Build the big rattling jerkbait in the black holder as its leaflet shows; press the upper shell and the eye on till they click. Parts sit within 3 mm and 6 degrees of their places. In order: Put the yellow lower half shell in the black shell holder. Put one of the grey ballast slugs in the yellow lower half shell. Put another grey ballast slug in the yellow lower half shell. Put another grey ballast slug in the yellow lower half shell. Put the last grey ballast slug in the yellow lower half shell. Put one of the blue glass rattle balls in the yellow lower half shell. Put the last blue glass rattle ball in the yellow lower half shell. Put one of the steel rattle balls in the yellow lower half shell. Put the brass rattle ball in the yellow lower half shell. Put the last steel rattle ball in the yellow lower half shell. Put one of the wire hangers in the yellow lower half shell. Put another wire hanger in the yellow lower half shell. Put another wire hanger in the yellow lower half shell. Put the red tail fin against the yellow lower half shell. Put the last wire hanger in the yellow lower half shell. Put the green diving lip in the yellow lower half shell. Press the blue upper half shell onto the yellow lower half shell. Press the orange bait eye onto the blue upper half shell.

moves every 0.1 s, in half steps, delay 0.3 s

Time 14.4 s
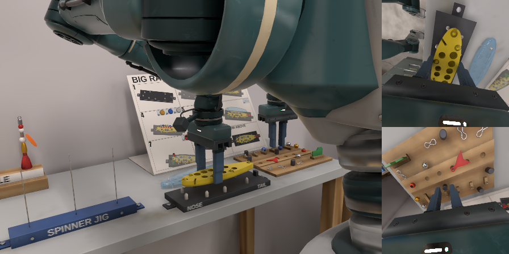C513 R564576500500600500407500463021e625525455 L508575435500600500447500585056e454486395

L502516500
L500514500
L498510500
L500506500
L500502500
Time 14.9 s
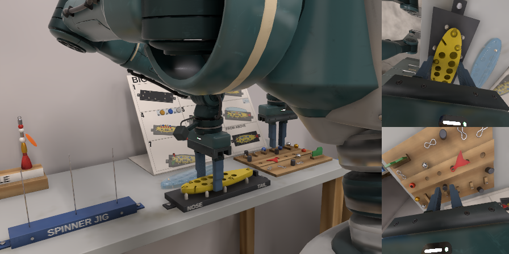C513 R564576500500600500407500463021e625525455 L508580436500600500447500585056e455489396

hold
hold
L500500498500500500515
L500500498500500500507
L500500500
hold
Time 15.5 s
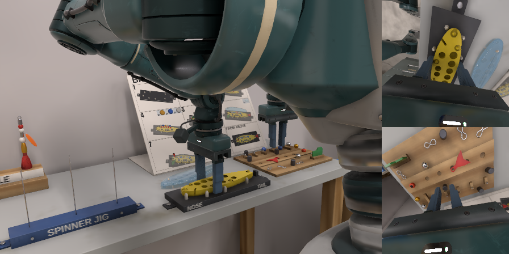C513 R564576500500600500407500463021e625525455 L508581436500600500447500585056e455490396

R500504502 L500492500
R503512507498502500500 L500478500
R503518507 L498454502
R502520502 L498432500
R500516500500500500488 L498416498
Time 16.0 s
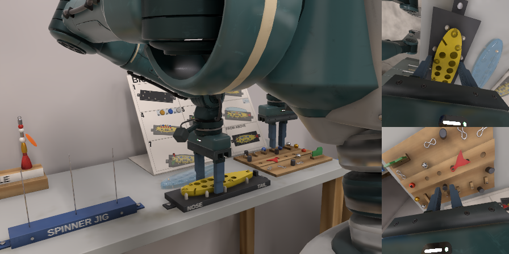C513 R564576500500600500407500463021e624525455 L508579436500600500447500585063e455489396

L495410497
L490408492
L484412486
R500500500500500500496 L478416481e481446465
L469422473
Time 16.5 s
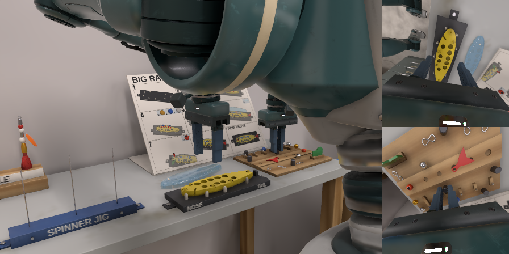C513 R565580501500600499407500464012e624526455 L507559435500600500447500585063e452479392

L454436457
L435460439
L423480428
L418492425
L418500425
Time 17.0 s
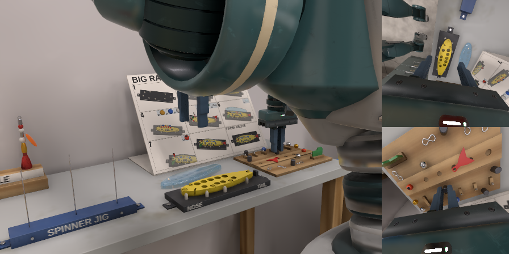C513 R565580501500600499407500464012e624527455 L498539427500600500447500585063e444466381

L418502423e456512390
L420502424e464514384
L420500426e473522380
L418500425e481532377
L417500427e491538377
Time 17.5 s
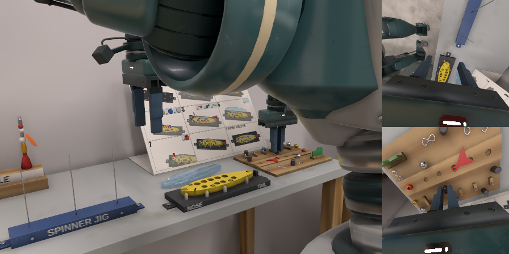C513 R565580501500600499407500464012e624526455 L476537407500600500447500585063e428467353

L419502429e501540380
L421502430500500502500
L434500443
L453500459
R500500500 L474500480
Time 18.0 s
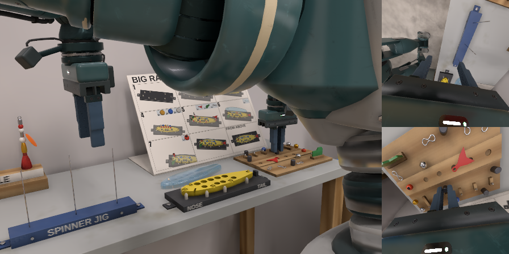C513 R565580501500600499407500464012e624526455 L453537387501600500447500585063e424476320

L490500492
hold
hold
R500486500
R498472498
